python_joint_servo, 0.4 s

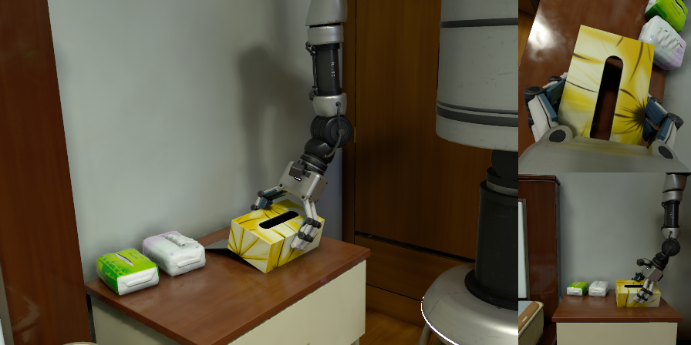R joints -20 100 83 137 36 -32, 425 254 49, 22 50 -84, 97 0 26, 112. Torso joints 59. Camera -295 1085 472, 65 -71 -25, -74 -67 -4
arm.servo_j([-0.355, 1.753, 1.442, 2.399, 0.621, -0.553])
arm.gripper.move(0.112)
torso.move(0.059)

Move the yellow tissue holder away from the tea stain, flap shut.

arm.servo_j([-0.390, 1.571, 1.661, 2.453, 0.645, -0.582])
arm.gripper.move(0.107)
